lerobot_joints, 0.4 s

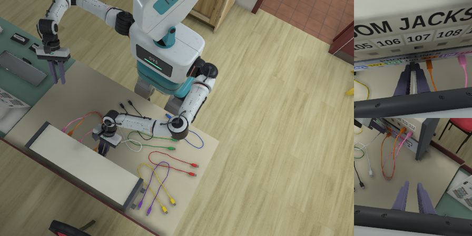R joints 110 87 -92 118 100 -75 -1, 445 -343 1029, 42 27 -87, 55 -84 0, 24. L joints 93 10 -105 82 64 -71 84, 597 14 875, 49 3 -87, 7 -100 0, 14. Torso joints 335. Base. Camera 710 347 2099, -38 -10 -92, -54 83 13
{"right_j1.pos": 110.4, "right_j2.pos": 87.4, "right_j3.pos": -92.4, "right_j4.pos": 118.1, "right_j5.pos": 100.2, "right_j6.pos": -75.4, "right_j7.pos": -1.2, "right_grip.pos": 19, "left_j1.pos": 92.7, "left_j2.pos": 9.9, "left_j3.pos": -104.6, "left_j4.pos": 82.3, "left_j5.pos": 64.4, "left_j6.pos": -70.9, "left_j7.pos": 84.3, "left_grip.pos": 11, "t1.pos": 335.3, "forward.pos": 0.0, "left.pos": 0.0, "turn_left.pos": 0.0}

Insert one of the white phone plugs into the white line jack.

{"right_j1.pos": 110.4, "right_j2.pos": 87.4, "right_j3.pos": -92.4, "right_j4.pos": 118.1, "right_j5.pos": 100.2, "right_j6.pos": -75.4, "right_j7.pos": -1.2, "right_grip.pos": 19, "left_j1.pos": 92.7, "left_j2.pos": 10.0, "left_j3.pos": -104.6, "left_j4.pos": 82.2, "left_j5.pos": 64.4, "left_j6.pos": -70.9, "left_j7.pos": 84.2, "left_grip.pos": 19, "t1.pos": 335.3, "forward.pos": 0.0, "left.pos": 0.0, "turn_left.pos": 0.0}
